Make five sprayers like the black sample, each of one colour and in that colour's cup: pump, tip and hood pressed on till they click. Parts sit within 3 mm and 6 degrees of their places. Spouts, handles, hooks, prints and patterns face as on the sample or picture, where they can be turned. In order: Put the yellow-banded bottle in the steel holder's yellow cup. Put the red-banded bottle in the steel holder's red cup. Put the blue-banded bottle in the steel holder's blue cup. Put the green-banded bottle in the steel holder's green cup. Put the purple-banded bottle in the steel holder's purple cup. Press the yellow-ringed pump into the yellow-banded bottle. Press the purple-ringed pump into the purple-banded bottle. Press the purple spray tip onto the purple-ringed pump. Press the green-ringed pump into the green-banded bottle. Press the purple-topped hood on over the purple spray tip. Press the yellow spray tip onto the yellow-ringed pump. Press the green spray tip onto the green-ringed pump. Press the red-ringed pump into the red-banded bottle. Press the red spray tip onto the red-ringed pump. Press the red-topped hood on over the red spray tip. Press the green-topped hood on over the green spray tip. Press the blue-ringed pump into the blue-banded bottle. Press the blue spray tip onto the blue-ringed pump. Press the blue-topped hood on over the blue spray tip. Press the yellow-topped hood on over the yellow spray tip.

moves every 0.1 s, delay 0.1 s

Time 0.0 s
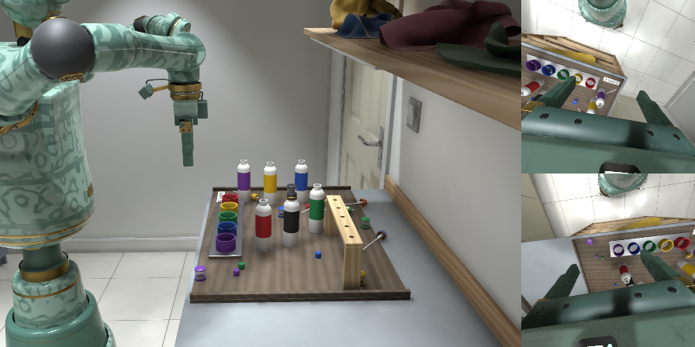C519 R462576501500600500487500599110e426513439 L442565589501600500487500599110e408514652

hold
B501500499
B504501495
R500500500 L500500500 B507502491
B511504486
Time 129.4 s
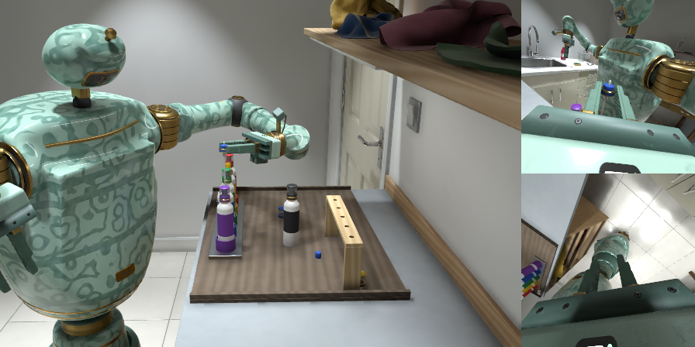C519 R415591400517596520437526427032e340568379 L478577528418491444443501582024e482573617

L499530501
L499532500501501500500
L499531500
L499525500
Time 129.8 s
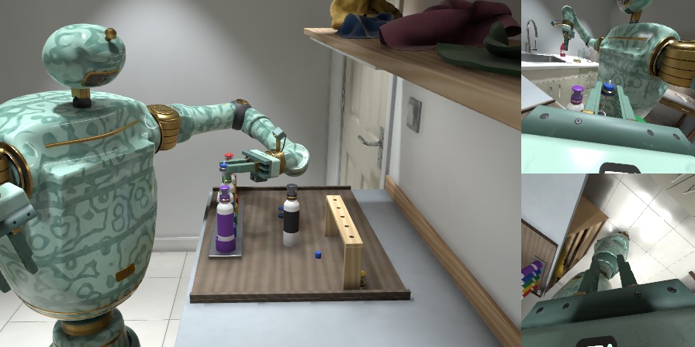C519 R415591400517596520437526427032e340568379 L478591528417491444444500583024e483575616

L500518501
L499509501
L499503500
hold
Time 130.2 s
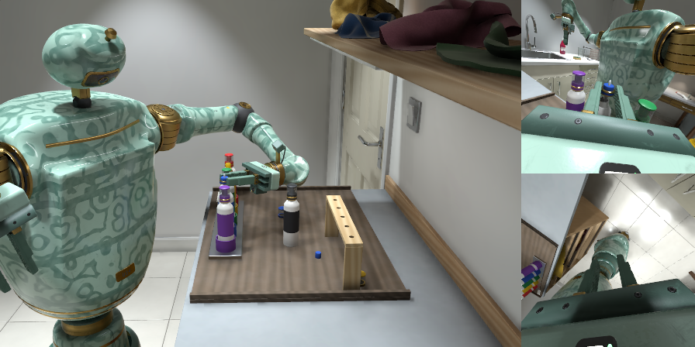C519 R415591400517596520437526427032e340568379 L478597528418491444444500583024e485577614

hold
L501503500
L502506499499500499500
L501507499
L500507500
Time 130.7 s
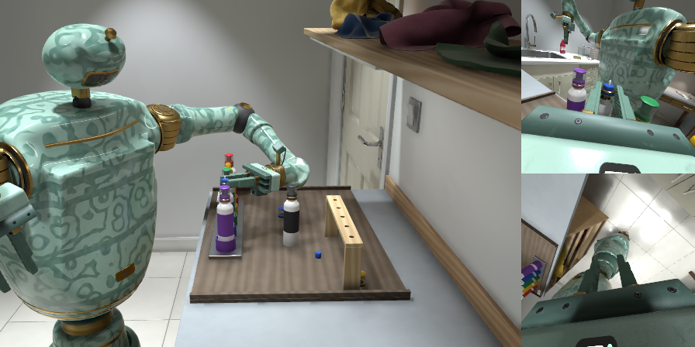C519 R415591400517596520437526427032e340568379 L479599527417491444444501583024e485578614

L500506500
L500506500
L500508500e503498498
L500510501
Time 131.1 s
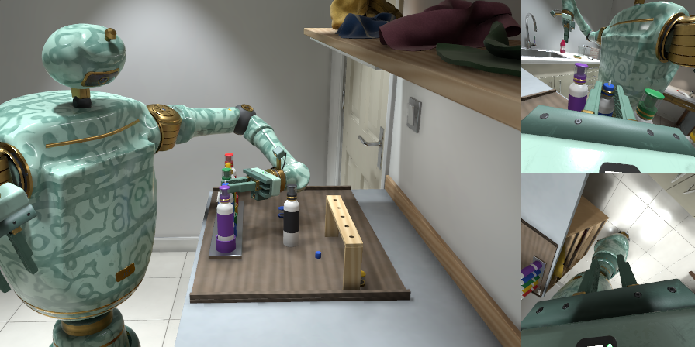C519 R415591400517596520437526427032e340568379 L479602527417492444444501583024e486579613

L500510501
L500508500
L500504500
L500501501
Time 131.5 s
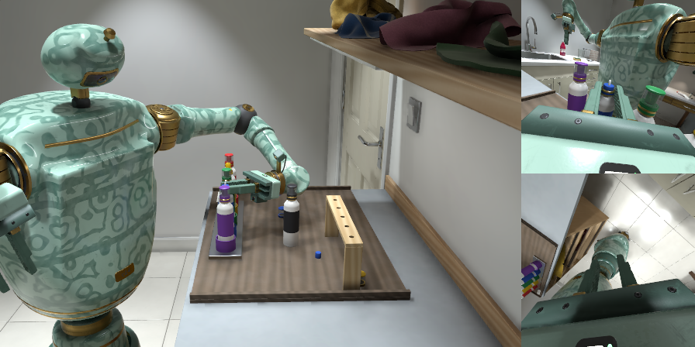C519 R415591400517596520437526427032e340568379 L479602527418489444444501583024e487579612

L500500501
hold
hold
L500500500500500500510
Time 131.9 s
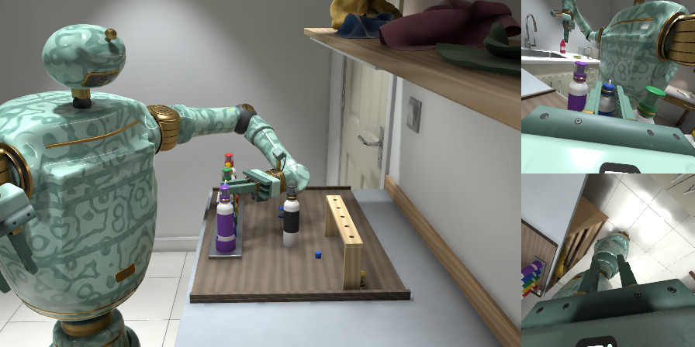C519 R415591400517596520437526427032e340568379 L479602527417491444444501583024e487578613

L500500500500500500509
hold
L500499500
L501497501
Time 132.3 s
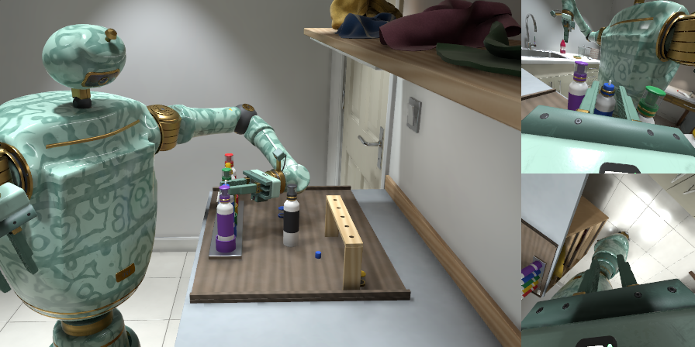C519 R415591400517596520437526427032e340568379 L479602527417491444444501583033e487578612

L504493503
L509489504502499498500
L513486502504499494500
L518486498508500487500
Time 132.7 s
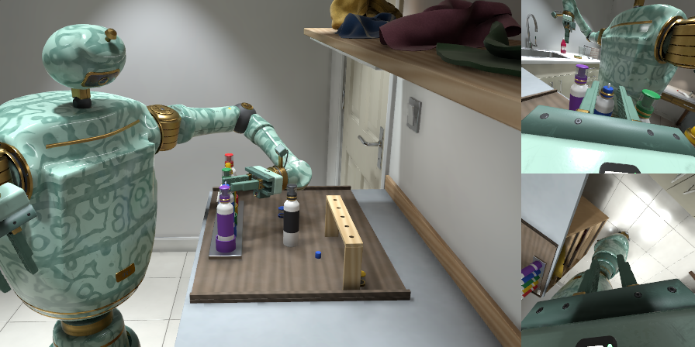C519 R415591400517596520437526427032e340568379 L481600528418493444443501582033e486577613

L524486493514500479500
L528488488517499474500
L529492485518499473500
L531497481517500473500
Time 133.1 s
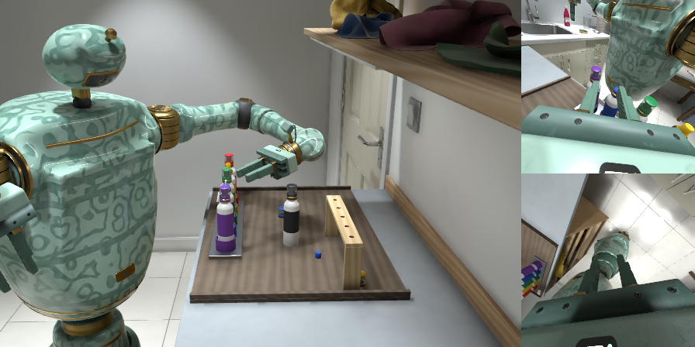C519 R415591400517596520437526427032e340568379 L491594526421527445443502582033e488573611

L532502477517500473500
L533507472517500473500e525481466
L534512468516501473500e525482461
L533518467516501473500e523482457
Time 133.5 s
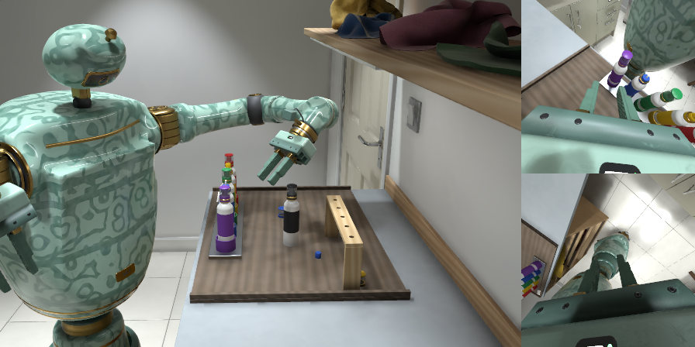C519 R415591400517596520437526427032e340568379 L505594516441569458444503583033e499567599

L532523470516501474500
L530527477516501473500
L527533486517501473500
L524536493518501472500
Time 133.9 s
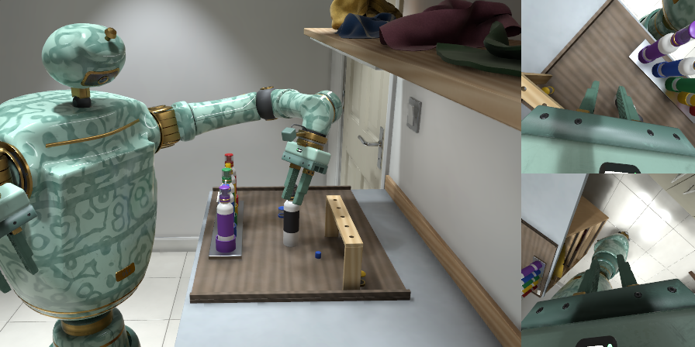C519 R415591400517596520437526427032e340568379 L520603503474594479446504584033e507560581

L522538498519500472500
L518538503518500474500
L515536507517500476500
L511530508513501481500
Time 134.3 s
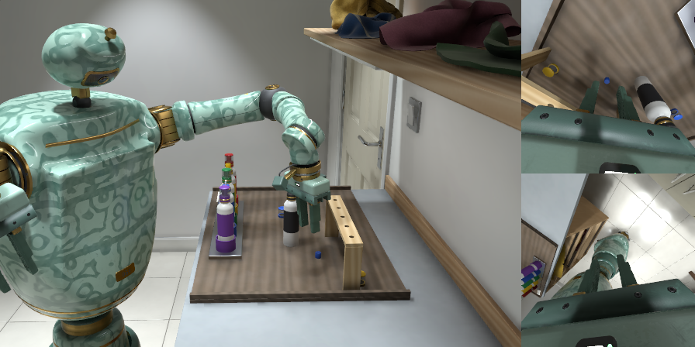C519 R415591399517596520437526427032e340568379 L530619501515599506447502585033e510558568

L506521507509501487500
L502512505505500493500
hold
hold
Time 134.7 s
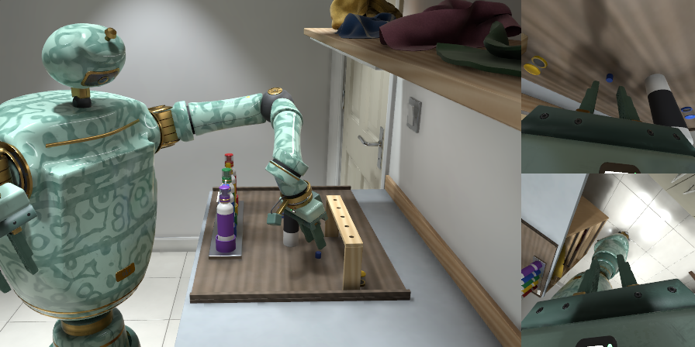C519 R415591400517596520437526427032e340568379 L534628503535591520447502585033e511558562

hold
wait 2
L500501501
hold
hold
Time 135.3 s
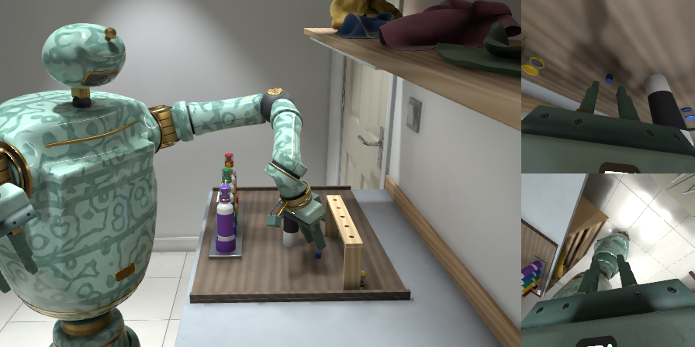C519 R415591400517596520437526427032e340568379 L534629504535591520447501585033e511559562

hold
L501506502501501500491
L504512503
L505513503
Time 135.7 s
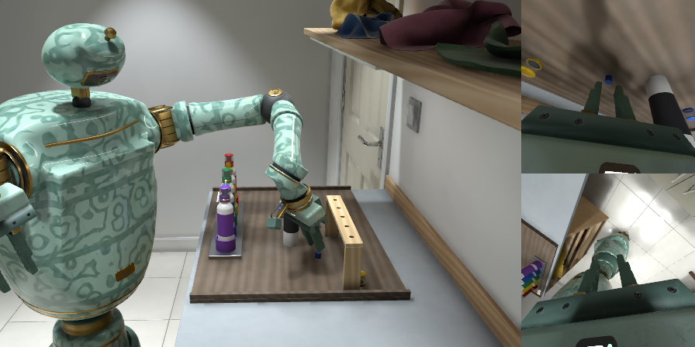C519 R415591400517596520437526427032e340568379 L535631504535591521448500585024e511559562

L504511503
L503509503
L503507502
hold
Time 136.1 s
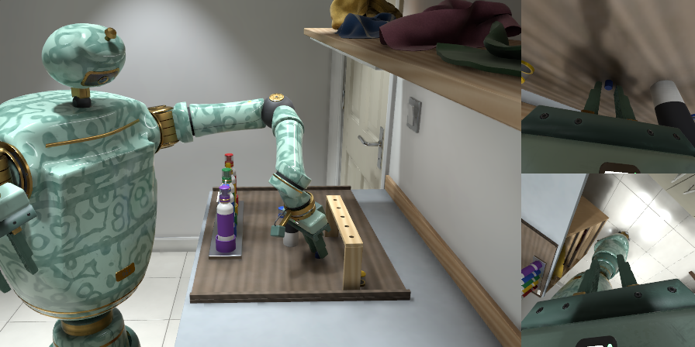C519 R415591400517596520437526427032e340568379 L537636505535591521448501585024e512562562

L500501501
hold
hold
L499500500500500500476
hold
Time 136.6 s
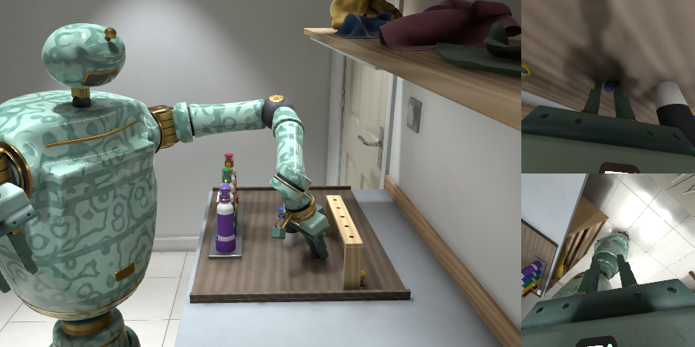C519 R415591400517596520437526427032e340568379 L537636505535591521448501585024e512563562

L500499500
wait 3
L499499500
L498494500
L495488498500499500500
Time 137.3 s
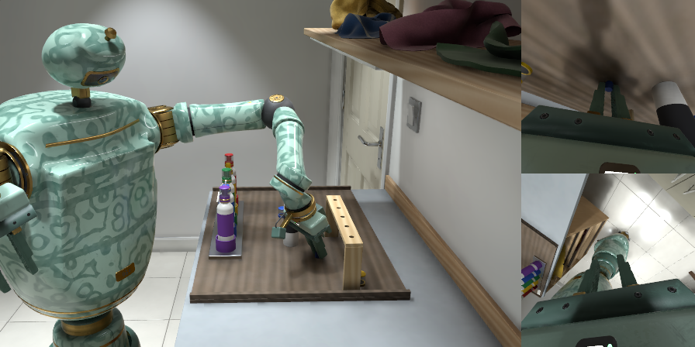C519 R415591400517596520437526427032e340568379 L537636505535591521448501585013e512563562

L489481497500494500500
L482474497500488500500
L474469500500481500500
L468466504500474500500
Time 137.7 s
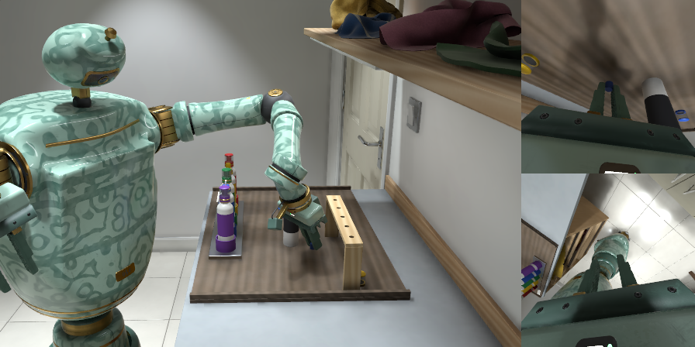C519 R415591400517596520437526427032e340568379 L532628504533591524440501580013e511558560

L464465509500472500500
L461465513500472500500
L460465516500472501500
L460466518501472501500
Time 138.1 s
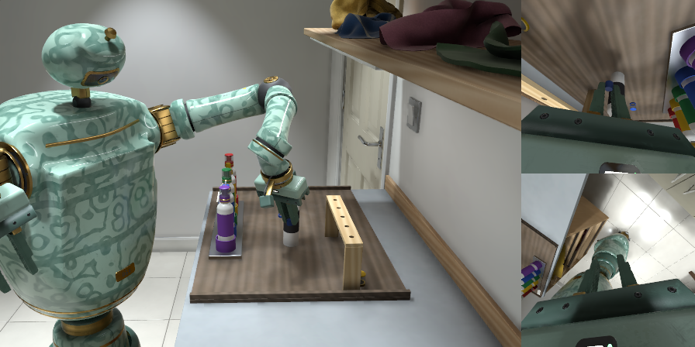C519 R415591399517596520437526427032e340568379 L517613508522592534414502551013e509550560

L460469519501471501500
L459472521500471501500
L459475523500471501500e498503520
L460479525501470501500
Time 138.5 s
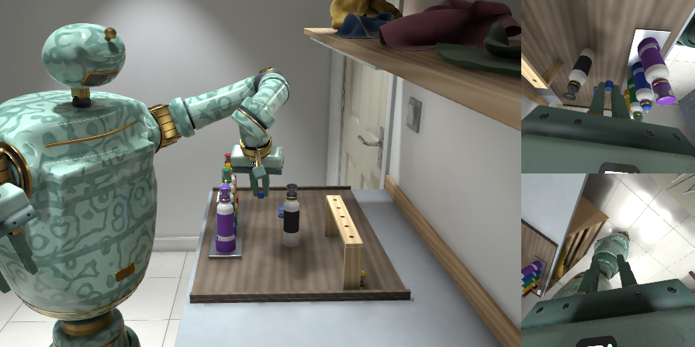C519 R415591399517596520437526427032e340568379 L499600516505592539401501511013e507545566

L463485525501472501500e498509523
L467490523501475500500e497507524
L475495518501482500500
L485498511500489501500
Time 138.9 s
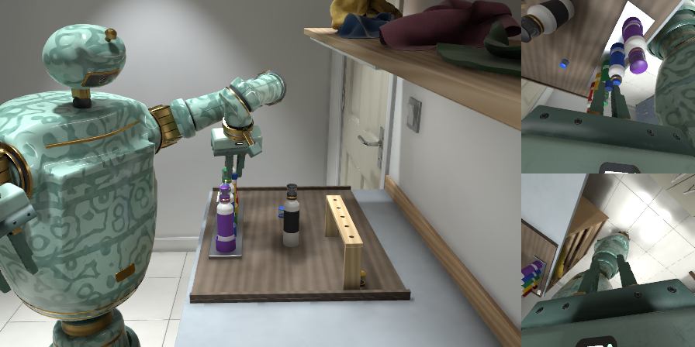C519 R415591400517596520437526427032e340568379 L483593526489592538405501469013e506549575

L493499505500494501500
hold
hold
hold
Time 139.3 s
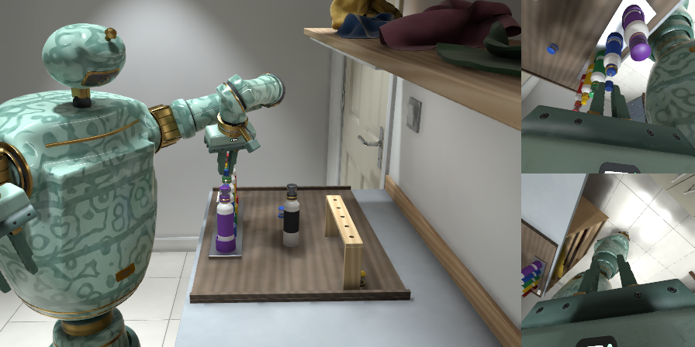C519 R415591400517596520437526427032e340568379 L479592529484592537409501460013e506551579

L498505501500500501500
L497510501501500501500
L498510501
L500508500
